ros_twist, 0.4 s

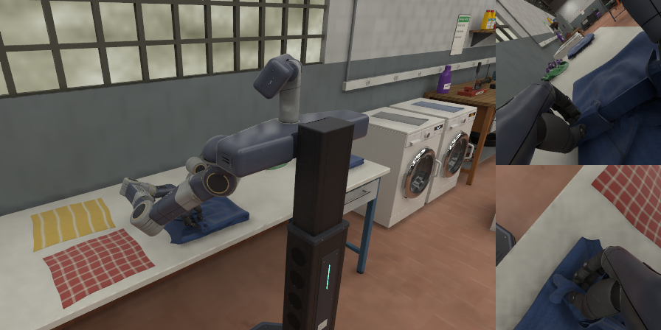R 368 151 854, 0 -42 -91, -1 91 -42, 4, tips 16 40 124, 21 59 126, 4 58 125, -13 54 122, -28 54 110. L 544 152 854, 0 -42 -91, -1 91 -42, 0, tips 15 -44 122, 17 -60 125, 4 -58 125, -13 -53 122, -28 -54 109. Base. Camera -672 709 1611, 72 -57 -40, -62 -79 0

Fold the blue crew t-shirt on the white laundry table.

right_twist: {linear: {x: -0.001, y: 0.002, z: -0.002}, angular: {x: 0.15, y: 0.00, z: 0.00}}
right_gripper: {position: 0.008}
right_thumb: {thumb_x: -0.011, thumb_y: -0.092, thumb_z: 0.041}
right_index: {index_x: 0.002, index_y: 0.052, index_z: 0.018}
right_middle: {middle_x: -0.001, middle_y: 0.028, middle_z: 0.011}
right_ring: {ring_x: -0.001, ring_y: 0.020, ring_z: -0.002}
right_little: {little_x: 0.000, little_y: 0.018, little_z: 0.000}
left_twist: {linear: {x: 0.000, y: 0.000, z: -0.002}, angular: {x: 0.16, y: 0.00, z: 0.00}}
left_gripper: {position: 0.008}
left_thumb: {thumb_x: -0.011, thumb_y: 0.091, thumb_z: 0.040}
left_index: {index_x: 0.003, index_y: -0.050, index_z: 0.021}
left_middle: {middle_x: 0.000, middle_y: -0.031, middle_z: 0.013}
left_ring: {ring_x: 0.001, ring_y: -0.022, ring_z: 0.001}
left_little: {little_x: 0.000, little_y: -0.020, little_z: 0.000}
cmd_vel: {linear: {x: 0.000, y: 0.000}, angular: {z: 0.000}}
